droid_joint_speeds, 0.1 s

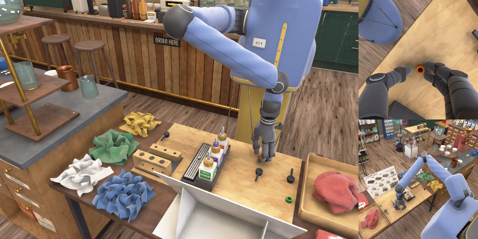R joints 102 7 -116 115 -63 0 156, 568 100 36, 0 0 -100, 77 64 0, 30, tips 0 -27 176, 15 25 178, -15 26 178. Torso joints 644. Base. Camera 1486 166 803, -74 -38 -56, -45 89 -1

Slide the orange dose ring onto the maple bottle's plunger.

[0.00, 0.00, 0.00, 0.00, 0.00, 0.00, 0.00, 0.86, 0.000, 0.027, 0.000, 0.000, -0.025, 0.000, 0.000, -0.025, 0.000, 0.000, 0.000, 0.000, 0.00]
